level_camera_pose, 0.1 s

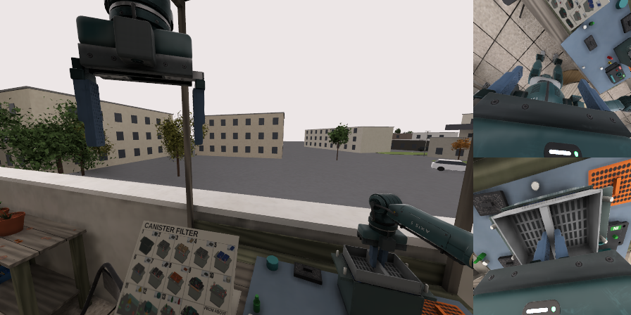R 466 420 471, 0 100 0, 96 0 -30, 11. L -113 1 210, 0 100 0, 96 0 29, 110. Base. Camera 608, 0 14 99, 100 0 0
R617605368500600500596500470011 L472500303500600500596500529110 B500500500

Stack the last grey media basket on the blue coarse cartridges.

R616609367500600500596500470000
